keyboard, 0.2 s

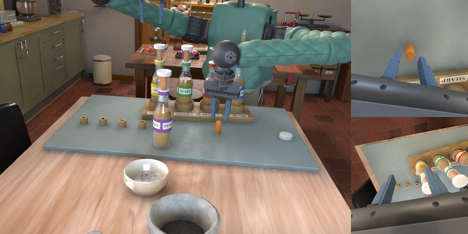R -84 170 1313, 0 100 0, 100 0 -3, 60. L 170 439 1044, 0 100 0, -93 0 37, 35. Base. Camera 1449, 2 40 92, 100 -4 0

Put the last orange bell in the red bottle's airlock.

L> d1 f10 s1
